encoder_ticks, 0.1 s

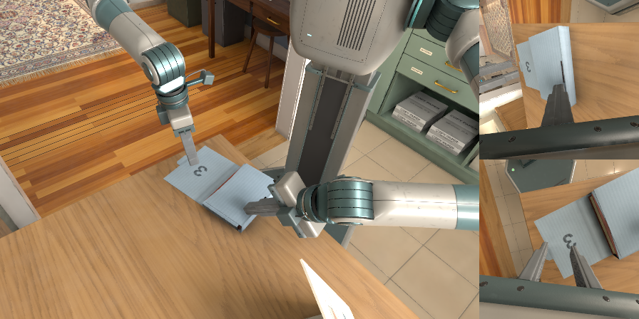R joints 83 47 -94 118 -91 79 -70, 501 -193 48, -9 13 -99, 65 76 4, 47. L joints 68 40 -83 103 -79 49 -134, 562 21 41, -6 -71 -70, 6 69 -72, 0. Torso joints 749. Base. Camera 977 206 669, -61 -33 -72, -52 85 5
2993,2587,978,3386,1014,2944,1254,47,2818,2503,1100,3224,1154,2607,519,0,749,0,0,2048

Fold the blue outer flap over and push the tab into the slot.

3004,2597,955,3392,984,2978,1110,47,2816,2498,1092,3219,1144,2608,524,0,748,0,0,2048
